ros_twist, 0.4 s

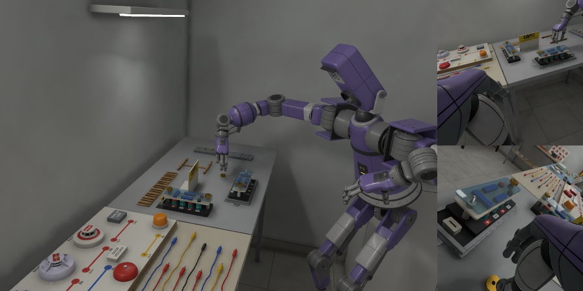R 476 -443 881, -1 1 -100, 47 88 1, 32, tips 15 23 125, 24 70 126, 6 70 125, -10 40 66. L 361 297 1063, -27 -32 -91, -76 64 0, 96, tips 15 12 123, 21 -106 124, 4 -106 125, -13 -107 122. Base. Camera 1234 985 1582, -42 -84 -35, -90 43 5

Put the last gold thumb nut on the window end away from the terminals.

right_twist: {linear: {x: -0.003, y: -0.018, z: -0.049}, angular: {x: -0.01, y: 0.00, z: 0.10}}
right_gripper: {position: 0.032}
right_thumb: {thumb_x: 0.000, thumb_y: 0.000, thumb_z: 0.000}
right_index: {index_x: 0.000, index_y: 0.000, index_z: 0.000}
right_middle: {middle_x: 0.000, middle_y: 0.000, middle_z: 0.000}
right_ring: {ring_x: 0.000, ring_y: 0.000, ring_z: 0.000}
left_twist: {linear: {x: 0.000, y: 0.000, z: 0.000}, angular: {x: 0.00, y: 0.00, z: 0.00}}
left_gripper: {position: 0.096}
left_thumb: {thumb_x: 0.000, thumb_y: 0.000, thumb_z: 0.000}
left_index: {index_x: 0.000, index_y: 0.000, index_z: 0.000}
left_middle: {middle_x: 0.000, middle_y: 0.000, middle_z: 0.000}
left_ring: {ring_x: 0.000, ring_y: 0.000, ring_z: 0.000}
cmd_vel: {linear: {x: 0.000, y: 0.000}, angular: {z: 0.000}}
